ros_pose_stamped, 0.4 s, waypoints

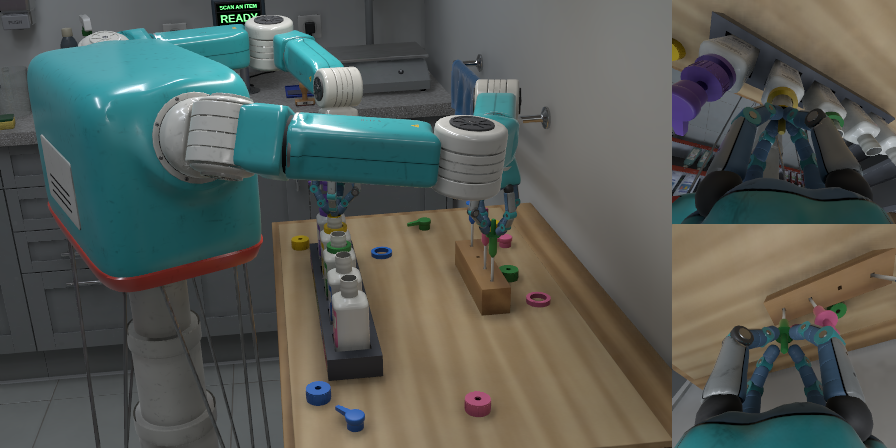R 511 -255 166, 0 0 -100, 100 -3 0, 19, tips 0 -16 123, 17 0 123, 0 16 123, -16 0 123. L 325 -48 177, -7 -1 -100, 74 -67 -5, 7, tips 0 7 123, 10 0 123, 0 -13 124, -10 0 124. Base. Camera -357 -1292 730, 44 81 -38, 87 -50 -5
right_pose: {position: {x: 0.5112, y: -0.2552, z: 0.1664}, orientation: {x: -0.717, y: -0.697, z: -0.002, w: 0.001}}
right_gripper: {position: 0.0190}
right_thumb: {thumb_x: 0.0000, thumb_y: -0.0161, thumb_z: 0.1231}
right_index: {index_x: 0.0170, index_y: 0.0000, index_z: 0.1228}
right_middle: {middle_x: 0.0000, middle_y: 0.0163, middle_z: 0.1232}
right_ring: {ring_x: -0.0165, ring_y: 0.0000, ring_z: 0.1230}
left_pose: {position: {x: 0.3246, y: -0.0483, z: 0.1770}, orientation: {x: -0.912, y: -0.408, z: 0.035, w: 0.013}}
left_gripper: {position: 0.0066}
left_thumb: {thumb_x: 0.0000, thumb_y: 0.0070, thumb_z: 0.1233}
left_index: {index_x: 0.0097, index_y: 0.0000, index_z: 0.1229}
left_middle: {middle_x: 0.0000, middle_y: -0.0130, middle_z: 0.1240}
left_ring: {ring_x: -0.0096, ring_y: 0.0000, ring_z: 0.1237}
base: {forward: 0.0000, left: 0.0000, turn_left: 0.000}

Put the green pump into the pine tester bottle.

right_pose: {position: {x: 0.5112, y: -0.2548, z: 0.1649}, orientation: {x: -0.716, y: -0.698, z: -0.003, w: 0.000}}
right_gripper: {position: 0.0053}
right_thumb: {thumb_x: 0.0000, thumb_y: -0.0084, thumb_z: 0.1231}
right_index: {index_x: 0.0111, index_y: 0.0000, index_z: 0.1228}
right_middle: {middle_x: 0.0000, middle_y: 0.0090, middle_z: 0.1233}
right_ring: {ring_x: -0.0090, ring_y: 0.0000, ring_z: 0.1231}
left_pose: {position: {x: 0.3246, y: -0.0483, z: 0.1773}, orientation: {x: -0.912, y: -0.408, z: 0.035, w: 0.013}}
left_gripper: {position: 0.0231}
left_thumb: {thumb_x: 0.0000, thumb_y: 0.0174, thumb_z: 0.1232}
left_index: {index_x: 0.0184, index_y: 0.0000, index_z: 0.1232}
left_middle: {middle_x: 0.0000, middle_y: -0.0184, middle_z: 0.1234}
left_ring: {ring_x: -0.0178, ring_y: 0.0000, ring_z: 0.1230}
